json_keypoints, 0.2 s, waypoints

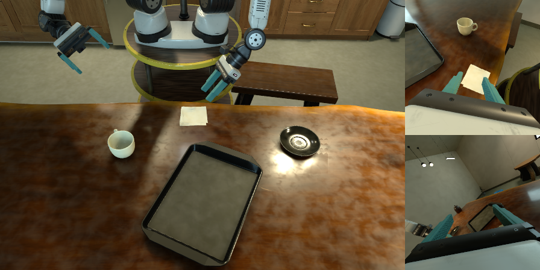R 535 -262 318, 72 69 -7, 62 -68 -38, 110. L 483 118 128, 24 -61 -76, -96 -27 -9, 55. Camera 1364 93 874, -67 1 -75, -1 100 1
{"right": {"points": [449.6, -345.2, 326.2, 494.9, -217.5, 342.4, 576.1, -306.2, 293.0]}, "left": {"points": [454.1, 191.1, 219.1, 447.0, 107.7, 125.2, 519.3, 128.3, 131.7]}}

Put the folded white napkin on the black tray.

{"right": {"points": [449.8, -345.2, 326.1, 494.9, -217.4, 342.3, 576.2, -306.0, 293.0]}, "left": {"points": [462.9, 140.9, 211.6, 443.3, 71.3, 108.7, 517.5, 84.8, 113.1]}}
